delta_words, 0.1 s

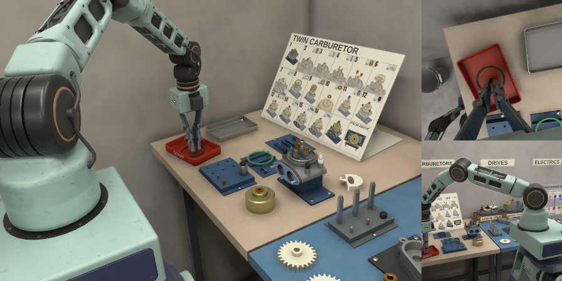R -104 577 1110, -2 100 2, 85 1 53, 7. Base. Camera 610, -4 46 89, 100 9 0

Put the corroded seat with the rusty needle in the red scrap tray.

R down 2 tipaway 0 open 7 B500500500
